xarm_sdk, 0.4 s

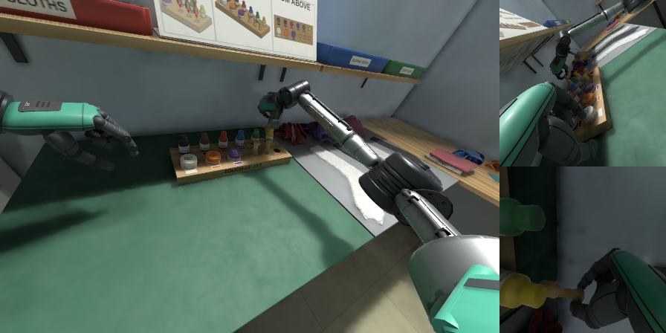R 789 -462 839, 38 -60 -70, 85 53 -1, 8, tips 15 31 124, 16 62 125, 6 45 63, -10 42 56, -22 41 51. L 580 35 867, 5 -43 -90, -11 89 -43, 21, tips 15 -22 124, 15 -71 125, 6 -44 75, -10 -40 66, -22 -39 59. Base. Head -28 20. Camera 247 -44 1103, 64 -44 -63, -44 -88 17
right.set_servo_cartesian([789.0, -461.9, 838.8, -179.4, 45.4, 122.7])
right.set_gripper_position(71)
right.move_thumb(15.4, 30.5, 124.1)
right.move_index(15.6, 62.3, 125.1)
right.move_middle(6.4, 44.8, 62.7)
right.move_ring(-10.3, 42.2, 55.9)
right.move_little(-21.8, 41.4, 50.8)
left.set_servo_cartesian([580.5, 34.5, 866.8, -154.4, -0.2, -172.8])
left.set_gripper_position(183)
left.move_thumb(15.1, -22.0, 124.4)
left.move_index(15.5, -71.3, 125.5)
left.move_middle(6.5, -44.0, 74.7)
left.move_ring(-10.0, -40.0, 65.8)
left.move_little(-21.7, -38.8, 59.4)
base.move(0.0, 0.0, 0.0)
head.move(-28.1, 20.1)

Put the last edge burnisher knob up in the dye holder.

right.set_servo_cartesian([759.7, -464.9, 856.0, -179.5, 45.3, 122.2])
right.set_gripper_position(0)
right.move_thumb(16.3, 40.9, 121.4)
right.move_index(17.6, 52.5, 122.4)
right.move_middle(6.4, 45.0, 62.7)
right.move_ring(-10.6, 42.5, 55.6)
right.move_little(-21.4, 41.4, 50.8)
left.set_servo_cartesian([580.4, 34.6, 866.9, -154.3, -0.3, -172.8])
left.set_gripper_position(184)
left.move_thumb(15.2, -22.7, 124.4)
left.move_index(15.4, -71.1, 125.4)
left.move_middle(6.4, -43.9, 74.7)
left.move_ring(-10.0, -39.9, 65.9)
left.move_little(-21.5, -39.3, 59.3)
base.move(0.0, 0.2, 0.0)
head.move(-28.0, 20.1)
